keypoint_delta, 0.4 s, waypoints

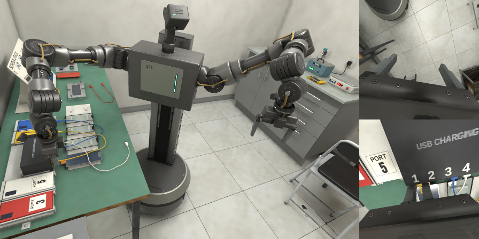R -416 719 585, 0 100 0, -41 0 91, 15. L 417 492 609, 0 100 0, 97 0 -23, 110. Base. Camera 765, 8 60 80, 99 -14 0

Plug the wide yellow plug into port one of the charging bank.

R499501501502501485491501511 L500500500 B500500500
